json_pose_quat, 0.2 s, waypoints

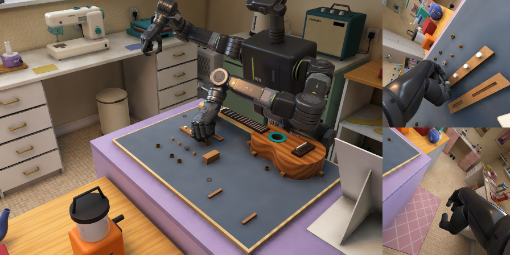R 424 -386 181, 0 0 -100, 100 0 0, 10, tips 18 29 107, 18 65 107, 6 44 74, -10 40 66, -22 39 59. L 555 115 28, 0 25 -97, -100 0 0, 2, tips 18 -34 107, 19 -56 109, 7 -44 74, -10 -40 66, -21 -39 59. Base. Camera 1245 870 686, -55 -66 -51, -77 64 -1
{"right": {"position": [0.424, -0.386, 0.181], "rotation": [0.001, -0.705, -0.709, -0.001], "gripper": 0.010, "thumb": [0.018, 0.029, 0.107], "index": [0.018, 0.065, 0.107], "middle": [0.006, 0.044, 0.074], "ring": [-0.010, 0.040, 0.066], "little": [-0.022, 0.039, 0.059]}, "left": {"position": [0.555, 0.115, 0.028], "rotation": [0.087, -0.701, 0.702, 0.090], "gripper": 0.002, "thumb": [0.018, -0.034, 0.107], "index": [0.019, -0.056, 0.109], "middle": [0.007, -0.044, 0.074], "ring": [-0.010, -0.040, 0.066], "little": [-0.021, -0.039, 0.059]}, "base": [0.000, 0.000, 0.000]}

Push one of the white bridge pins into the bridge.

{"right": {"gripper": 0.011, "thumb": [0.018, 0.029, 0.106], "index": [0.017, 0.065, 0.107], "middle": [0.006, 0.044, 0.073], "little": [-0.021, 0.039, 0.059]}, "left": {"gripper": 0.000, "thumb": [0.018, -0.034, 0.105], "index": [0.019, -0.054, 0.107], "middle": [0.007, -0.044, 0.073], "ring": [-0.010, -0.041, 0.066]}}
